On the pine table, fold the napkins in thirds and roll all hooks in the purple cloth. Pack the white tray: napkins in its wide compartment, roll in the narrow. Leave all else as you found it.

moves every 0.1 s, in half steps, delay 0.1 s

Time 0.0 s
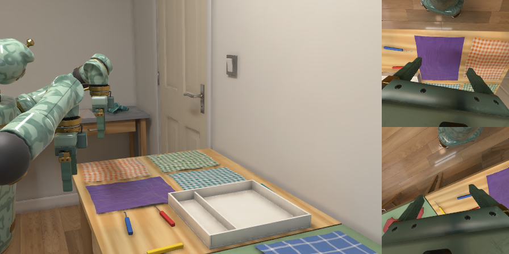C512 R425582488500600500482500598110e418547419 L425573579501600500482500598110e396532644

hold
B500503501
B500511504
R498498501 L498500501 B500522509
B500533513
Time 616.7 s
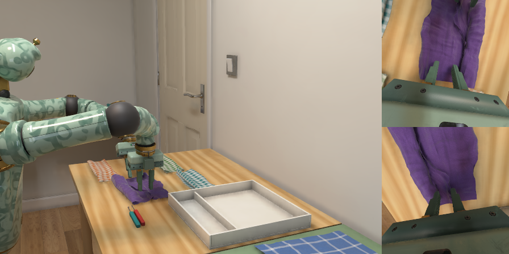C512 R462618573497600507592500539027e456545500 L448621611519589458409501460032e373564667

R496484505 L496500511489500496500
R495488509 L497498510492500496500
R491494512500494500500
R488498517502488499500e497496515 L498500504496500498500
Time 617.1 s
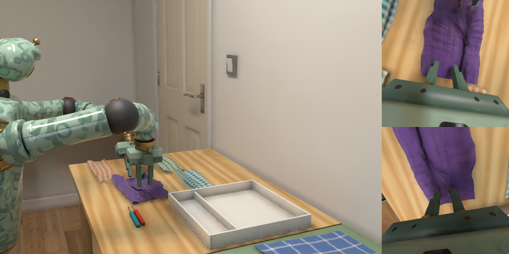C512 R461616575497600507591500541027e456544502 L448621613521586453408501460032e370566668

R483502521503480498500e496496521
R480504526504474499500
R478504527504472499500
R480504526504472499500
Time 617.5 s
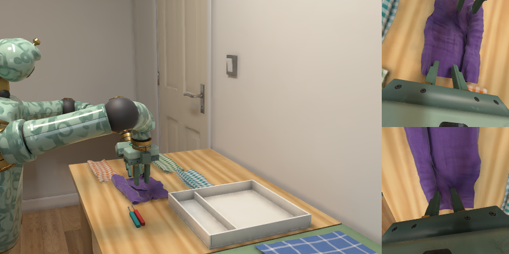C512 R457617580496600509583498556027e455544506 L447621614522585452408501460032e370567669

R482502519503478500500
R487500513503484500500
R493500508
hold
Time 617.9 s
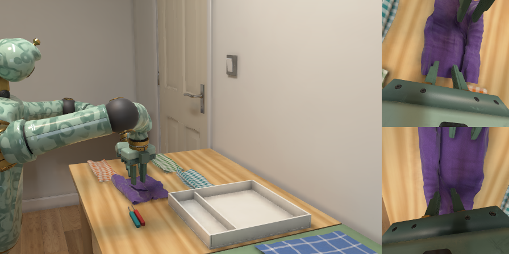C512 R455617583495599510575497566027e454545508 L447621614522585452408501460032e370567669

hold
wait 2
R500500500499494498500
R501504502498484497500
R504506505496476495497
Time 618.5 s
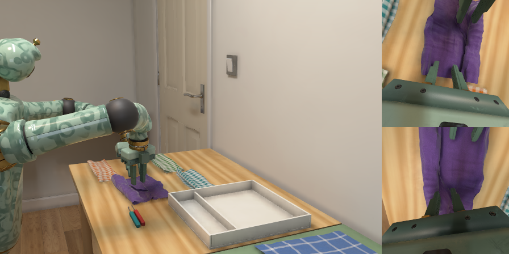C512 R455618583496599509573497568027e454545509 L447621614522585452408501460032e370567669

R504508505496476495500
R502508503496476495500
R504508502498480497500
R502510503496482498500
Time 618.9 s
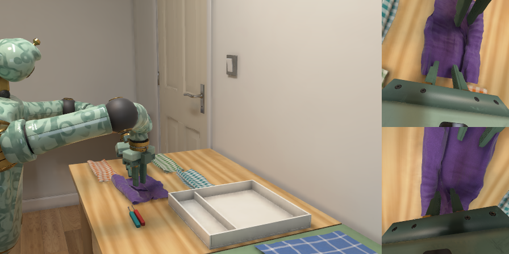C512 R456620584497600506560497580024e453545512 L447621614522585452408501460032e370567669

R502510503496484498500
R501510502499488498500
R500510500499494498500
R500510500
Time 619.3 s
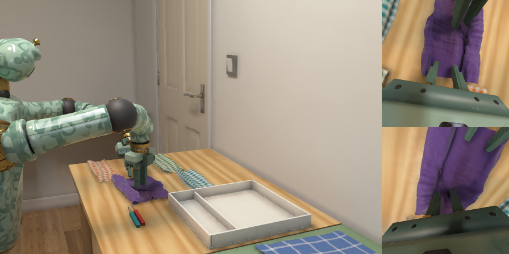C512 R456622585498600504552498586024e453546515 L447621614522585452408501460032e370567669

R498510501
R497510500
R499510498
hold
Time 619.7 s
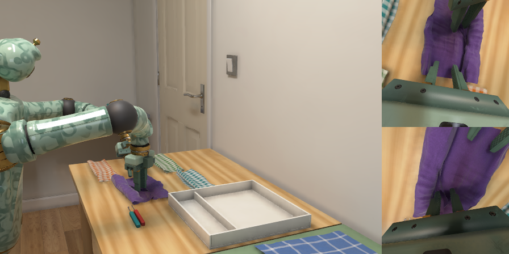C512 R456624585498600503552498586024e453548515 L447621614522585452408501460032e370567669

hold
hold
R499498498500500500497
hold
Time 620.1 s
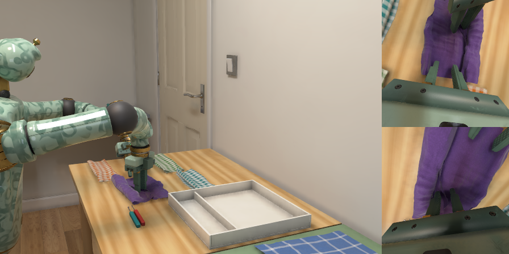C512 R456625585498600503552498586021e453548515 L447621614522585452408501460032e370567669

R499498498500500500497
hold
hold
hold
R500500500500500500497
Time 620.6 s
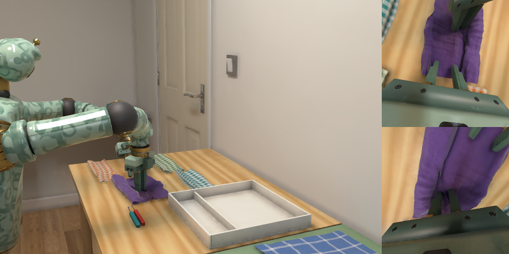C512 R456625585498600503552498586018e453548515 L447621614522585452408501460032e370567669

R499500498
R497500500500500500497
R497498500
hold
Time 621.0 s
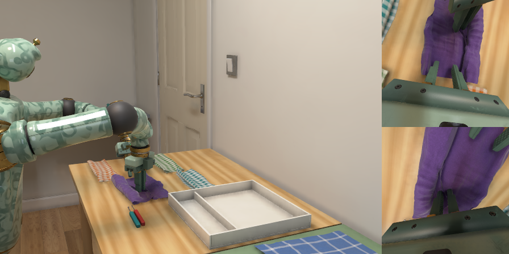C512 R456625585498600503552499586012e453548515 L447621614522585452408501460032e370567669

R499498498
R499498498502500499497
hold
R499498498500500500497
hold
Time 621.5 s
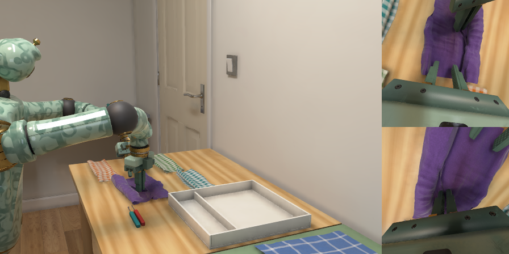C512 R456625585499600503552498586002e453548515 L447621614522585452408501460032e370567669

hold
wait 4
R496488498500504500500
R495478496500510500500
R495476496500514500500
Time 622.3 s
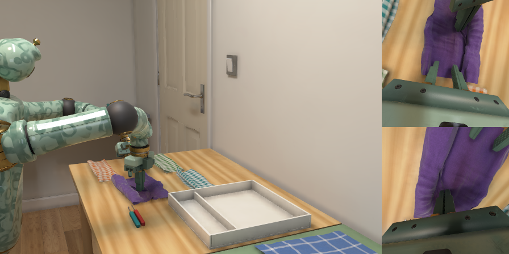C512 R456623584498600503553498585002e453546514 L447621614522585452408501460032e370567669

R495480496500512500500
R496486498500508500500
R497490500
R497494500
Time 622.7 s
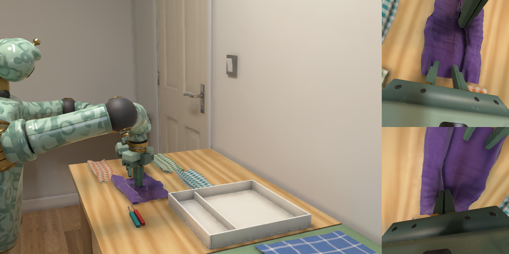C512 R455620584499600503560498580002e453545513 L447621614522585452408501460032e370567669

hold
hold
hold
L499500498
L500504497
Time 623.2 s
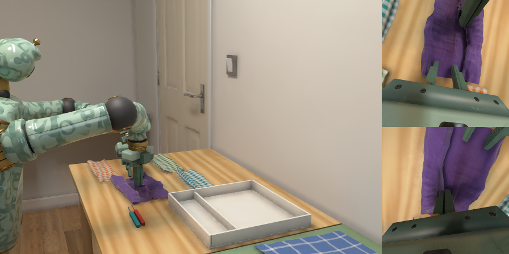C512 R455620584499600503560498580002e453544513 L447621614522585452408501460032e370567669

L500510497
L500510497
L500510497
L499510496
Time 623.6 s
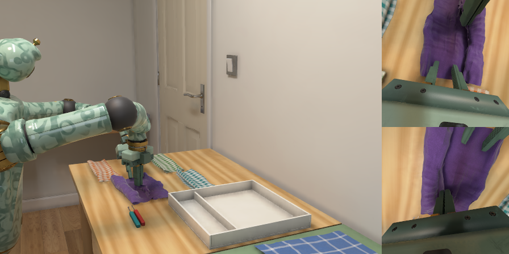C512 R455620584499600503560498580002e453544513 L448623613522585452408501460032e370568668

L499510496
L500510497
L499498498500500500497
L498498501
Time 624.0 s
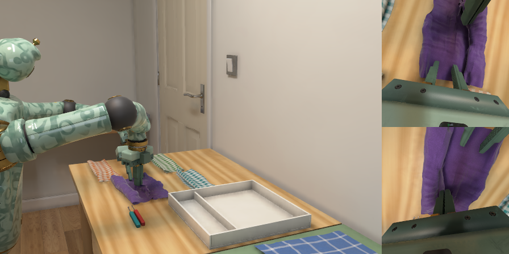C512 R455619584499600503560498580002e453544513 L448625613522585452408501460030e370569668

hold
hold
hold
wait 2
R495488496500506500500
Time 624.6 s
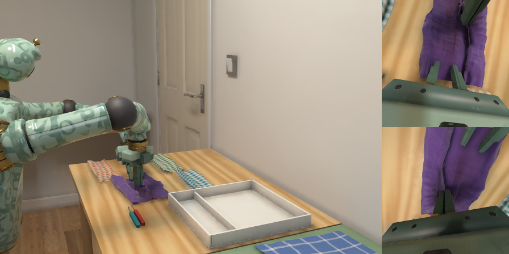C512 R455620584499600503560498580002e453544513 L448625613522585452408501460028e370569668

R491478495500512500500
R488472494500516500500
R485474494498516501500
R485476494498516501500
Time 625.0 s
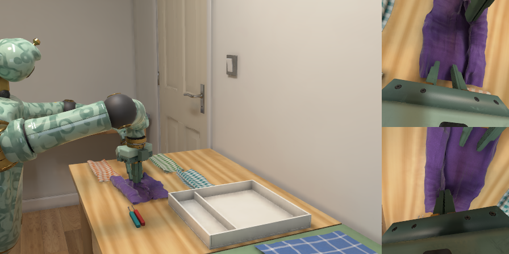C512 R453615583499600504566498575002e453541512 L448624613522585452408501460028e370569668

R482476493500516500500
R480476490500516500500
R477474487500516500500
R475476487498516501500
